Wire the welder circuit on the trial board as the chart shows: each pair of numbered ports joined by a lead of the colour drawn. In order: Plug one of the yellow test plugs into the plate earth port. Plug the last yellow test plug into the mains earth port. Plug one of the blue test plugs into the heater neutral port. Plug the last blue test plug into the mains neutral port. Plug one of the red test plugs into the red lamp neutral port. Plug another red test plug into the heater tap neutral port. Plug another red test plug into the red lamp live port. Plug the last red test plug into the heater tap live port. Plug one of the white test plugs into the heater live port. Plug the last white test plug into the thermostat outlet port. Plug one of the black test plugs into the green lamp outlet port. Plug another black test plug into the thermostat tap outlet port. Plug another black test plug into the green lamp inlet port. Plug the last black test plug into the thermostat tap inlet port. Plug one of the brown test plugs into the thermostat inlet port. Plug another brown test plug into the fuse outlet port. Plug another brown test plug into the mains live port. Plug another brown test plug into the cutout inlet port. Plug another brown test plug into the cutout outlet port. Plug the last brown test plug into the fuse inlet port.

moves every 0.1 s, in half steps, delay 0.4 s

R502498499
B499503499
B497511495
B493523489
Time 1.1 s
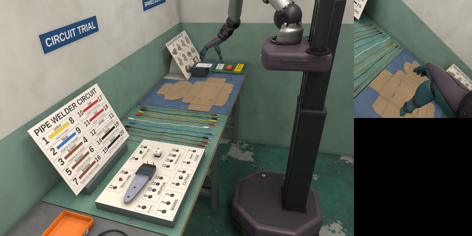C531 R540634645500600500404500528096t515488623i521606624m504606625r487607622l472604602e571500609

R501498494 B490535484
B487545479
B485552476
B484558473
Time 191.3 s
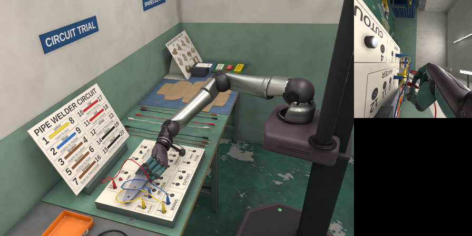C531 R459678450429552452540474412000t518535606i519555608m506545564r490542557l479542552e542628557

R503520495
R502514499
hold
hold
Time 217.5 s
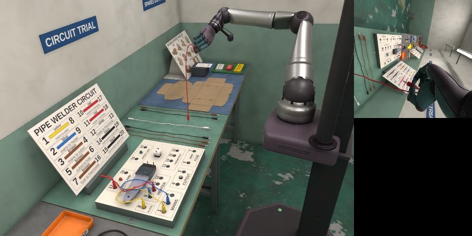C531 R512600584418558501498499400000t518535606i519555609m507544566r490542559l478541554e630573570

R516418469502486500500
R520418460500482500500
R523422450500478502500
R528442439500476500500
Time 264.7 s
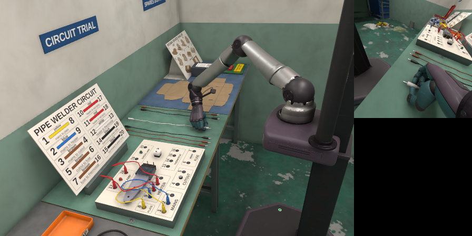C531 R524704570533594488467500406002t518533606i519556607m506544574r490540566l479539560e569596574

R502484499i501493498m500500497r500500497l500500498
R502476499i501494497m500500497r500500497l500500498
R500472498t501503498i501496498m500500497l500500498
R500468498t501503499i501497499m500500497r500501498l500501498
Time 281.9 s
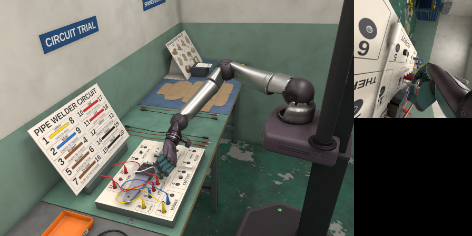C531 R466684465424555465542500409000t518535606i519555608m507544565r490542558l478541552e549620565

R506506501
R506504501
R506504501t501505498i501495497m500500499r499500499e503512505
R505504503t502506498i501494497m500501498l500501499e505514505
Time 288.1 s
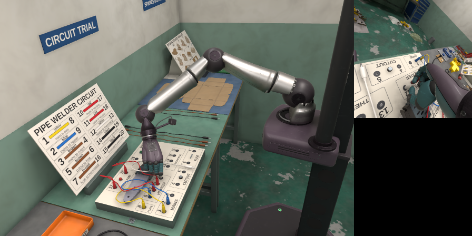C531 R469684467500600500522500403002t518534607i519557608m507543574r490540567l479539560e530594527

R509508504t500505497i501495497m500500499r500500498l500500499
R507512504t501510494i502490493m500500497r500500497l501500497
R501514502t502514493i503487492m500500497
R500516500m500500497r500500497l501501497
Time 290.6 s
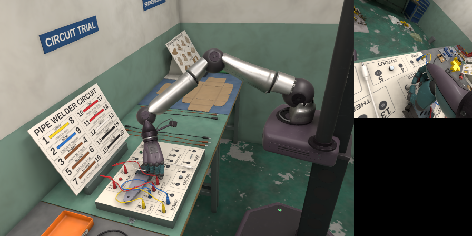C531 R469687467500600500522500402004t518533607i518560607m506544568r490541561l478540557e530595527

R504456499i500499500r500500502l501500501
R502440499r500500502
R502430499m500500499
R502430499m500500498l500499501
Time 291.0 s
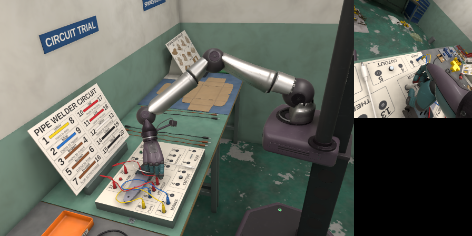C531 R469686467500600500522500402012t517528607i518566607m506543577r490541564l478540558e531594527

R502438500
R502450500m500500498
R502470500m500500498
R502484499
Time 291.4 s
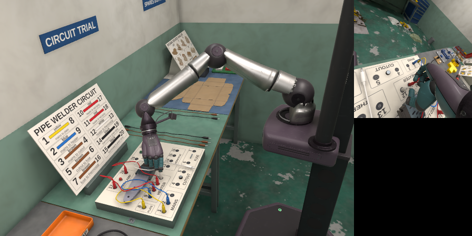C531 R469675467500600500522500403012t517528606i518566608m506544577r490541566l479539559e533588527

hold
hold
hold
R511498507499508498500t500501500
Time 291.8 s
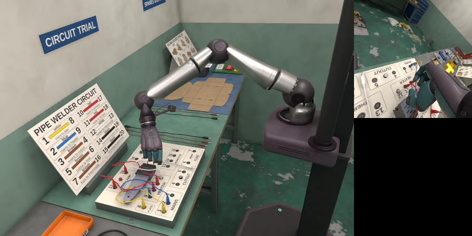C531 R469669467500600500522500402012t517528606i518565608m507544575r490540566l479539560e534585527

R518500511499516496500t500503499i500497499m500500499r500500499l500501499
R528500519498526491500t500501500i500499500m499500500r500499500l500501500
R537500524499534487500t500503499i500498499m500500499r500500499l500500499
R542498529498542485500t500499500i500501500m500500501r500500501l501500500
R544500530498544485500t500499500
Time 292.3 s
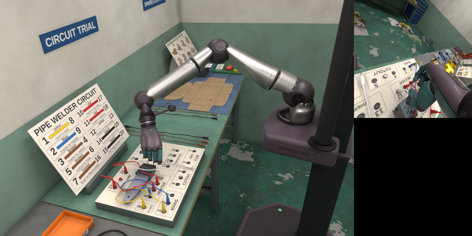C531 R470669467501600500520500402011t517528606i518565607m507544574r490540566l479539560e535584528

R544500530498544485500i500501501l500500501
R546500530498544485500
R546502532498544485500
R548504532498544485500
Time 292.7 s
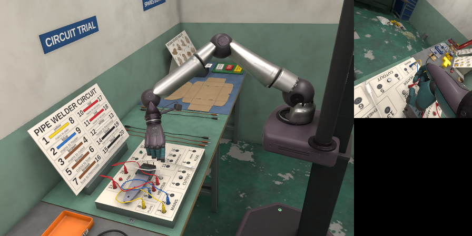C531 R476669470507600498500498400009t517530606i518564607m506544574r490540566l479539559e541578533

R549512533498544485500
R551524533498542485500
R546542530499532489500
R539558526500520494500
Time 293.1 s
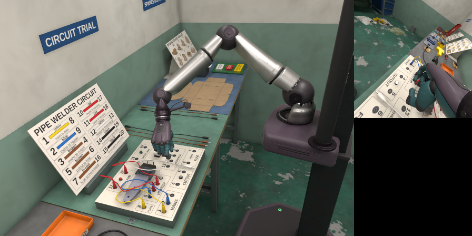C531 R483670475515599494475498403010t517529606i518565608m506544575r490540566l478539560e548572538

R528560519
R522550512500504498500
R515530508
hold
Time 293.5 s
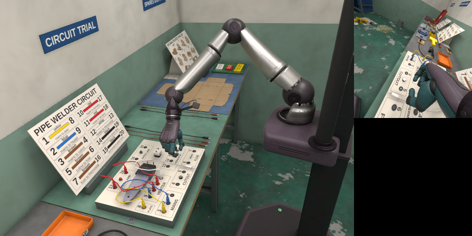C531 R491674480521597489454499411010t517529606i518565608m506544575r490540566l478539560e552571542

hold
hold
hold
R507508498497498497500
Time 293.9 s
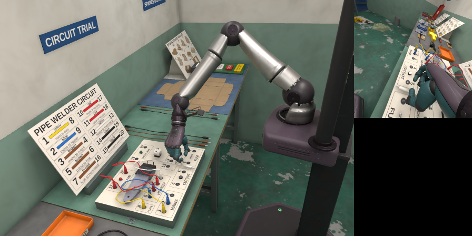C531 R494682482522597488452500413010t517529606i518565608m506544575r490540566l478539560e551574545

R512520495496496493500
R516534494493494488500
R518544494493494486500
R516544496495496488500
R511540497496498493500
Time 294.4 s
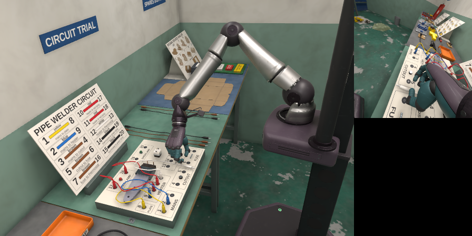C531 R495683482522597488452500412010t517529606i518565608m506544575r490540566l478539560e550575545

R506530500
R504522499
hold
R502506500
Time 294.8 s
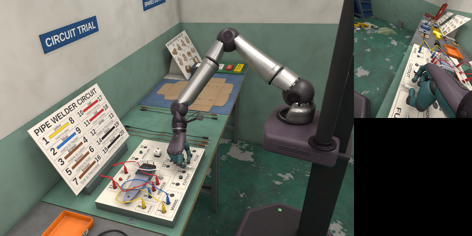C531 R497690481530594485455500411010t517529606i518565608m506544575r490540566l478539560e546582546

R502502500
hold
Rt500500501
hold
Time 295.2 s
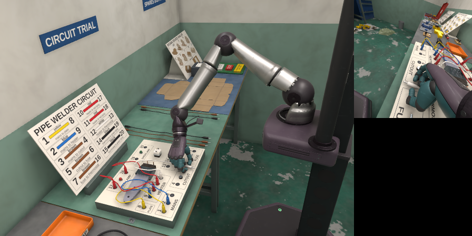C531 R498694481531594484455500411010t517529606i518565608m506544575r490540566l478539560e545584547

Rt500505501i500495500
hold
Ri500495500
Ri500495500
Ri500495500
Rt499498500i500495500
Rt499497500i500498500
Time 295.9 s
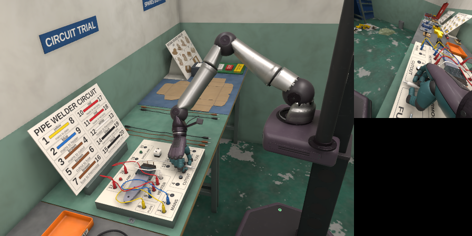C531 R497694481531594484455500411005t518533606i518561608m506544575r490540566l478539560e545584547

Rt499502499i500498499m500500499r500500499l501500499
Rt500506498i501497498m500500497r500500497l501500497
Rt500508497i501495497
R502498500m500500497r500500497l501500497
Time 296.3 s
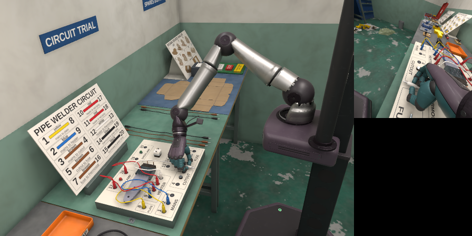C531 R497694481531594484455500411002t518533606i519556608m506544575r490540566l478539560e545584547

R502492500t500507497i501493497m500500497r500500497l500500497
R502484500m500500497r500500497
R502476499t501504498i501495498m500500497r500500497l500500498
R504472499t500502499i500498499m500500497r500500497l500501498
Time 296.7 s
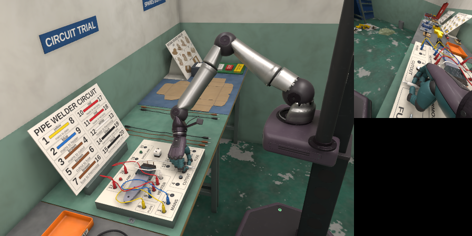C531 R497694481531594484455500411000t518535605i519555607m506544572r490540564l479539557e545584547

R504468501m500500497
R504474501m500500497r499501499l500501499
R501482502m500501498l500501499
hold
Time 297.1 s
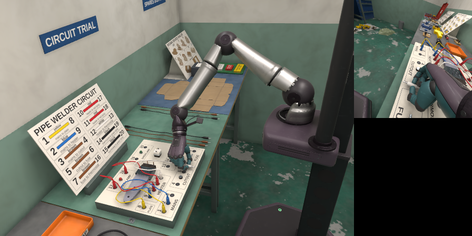C531 R497691481530594484455500411000t518535606i519555607m507544568r491540560l479539554e546582547

Rr500502499
R502498500
hold
R502496500t501503499i501496498
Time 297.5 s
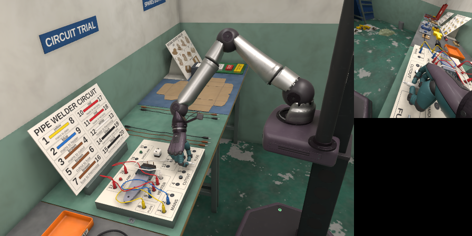C531 R498688481531594484455500411000t518535606i519555608m507544565r490541558l478541553e548580546

R502486500500498508500
R504474501500498516500
R503456503501496527500
R503442503501496535500
R503434503502494542500
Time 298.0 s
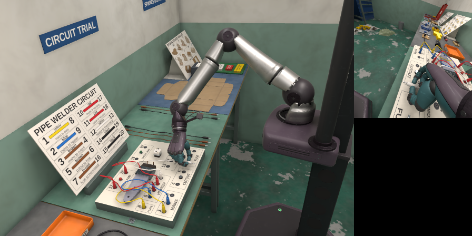C531 R498687481531594484455500411000t518535606i519555608m507545565r490542558l478541552e548579546

R501436502501494546500
R497442503501494546500
R493452504501494546500
R486462507501494546500
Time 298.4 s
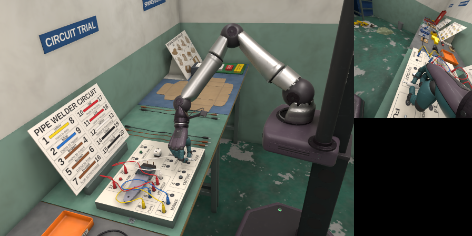C531 R497680481516598485457493410000t518535606i519555608m507545565r490542558l478541552e556573550

R482472506501494546500
R478482507501494546500
R473488508501494546500
R469494509501494546500t500504499
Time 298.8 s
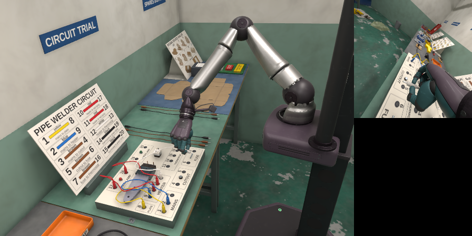C531 R495671482490599487463484408000t518535606i519555608m507545565r490542558l478541552e565571556

R469500509501494546500
R467504508502494548500
R465506508501494548500
R463508509501494548500t501504498
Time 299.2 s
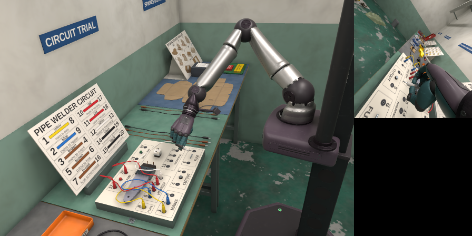C531 R490668483466593487472476407000t518535606i519555608m507545565r490542558l478541552e569579565

R463508509501496546500
R463510509501496546500
R462514511503496546500
R465524510501496544500
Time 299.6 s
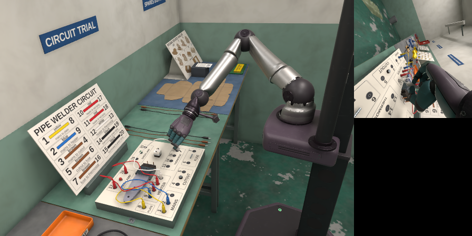C531 R483669484443581486483471406000t518535606i519555608m507545565r490542558l478541552e571596575

R469536509502496540500
R479540503501496527500
R489538501500498515500
R498526501
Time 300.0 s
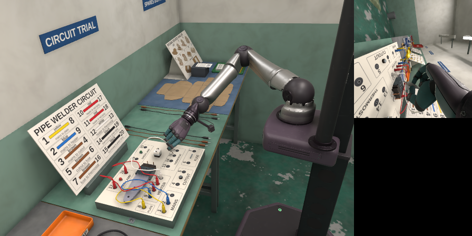C531 R476670486424564485493469405000t519535606i519555608m507545565r490542558l478541552e573619581

R502514500
hold
hold
hold
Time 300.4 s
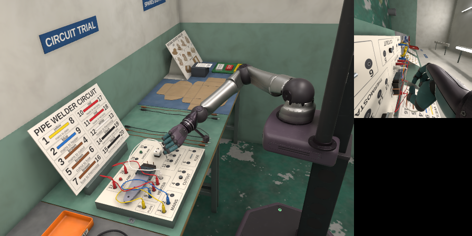C531 R471676487416552484499469405000t519535606i519555608m507545565r490542558l478541552e576636581

hold
hold
R502498499
hold
hold
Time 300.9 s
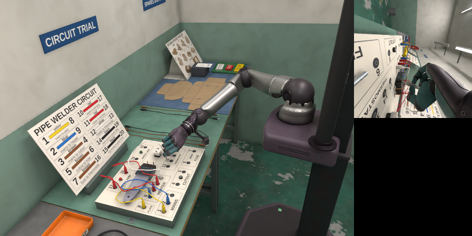C531 R472677487416552484499469405000t519535606i519555608m507545565r490542558l478541552e576637581

R501502494512500501500
R500508492525500500500
R499512487535500500500
R499512487537500499500
R501516488537500501500
R500518492533500500500e441400454
R501518494523500500500
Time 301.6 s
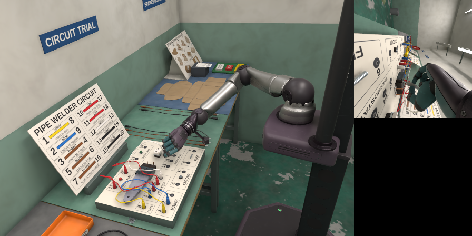C531 R471678486416553488500476403000t519535606i519555608m507545565r490542558l478541552e571627580

R501516496
hold
R502506500
hold
